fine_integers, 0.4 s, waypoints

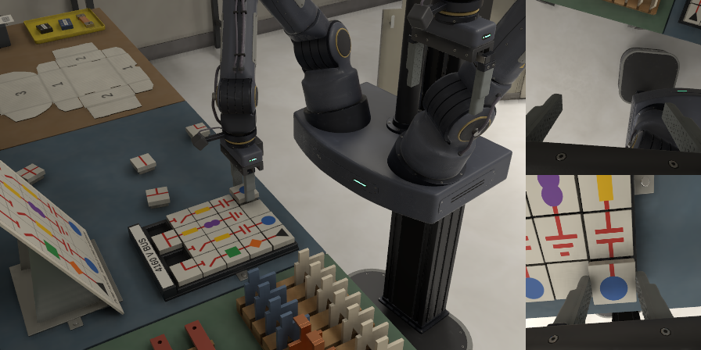R 406 -63 52, 0 0 -100, -16 -99 0, 47. L 282 322 395, 0 0 -100, 0 -100 0, 110. Base. Camera 1010 849 850, -48 -66 -57, -80 60 -4
40579,-6310,5153,-31267,2562,43,4691,28207,32152,39454,31410,1,-37,11000,0,0,0

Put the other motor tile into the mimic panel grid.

40498,-6312,4190,-31274,2578,57,5691,28161,32157,39465,31414,1,-10,11000,6,1,1
